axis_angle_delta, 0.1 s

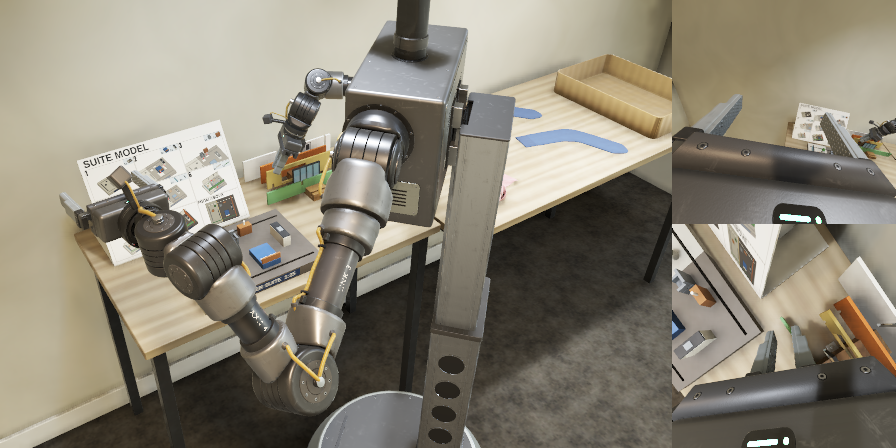R 484 -401 937, 39 18 -90, 43 -90 0, 22. L 465 441 1406, 82 -56 -7, -57 -82 -6, 110. Base. Camera -134 1226 2022, 21 -77 -60, -97 -26 1

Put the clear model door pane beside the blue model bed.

right position: -3.0 -6.3 0.4; rotation: 0.02 0.04 1.00 10.0
left position: 0.0 0.0 0.0; rotation: 0.14 0.44 0.88 0.1
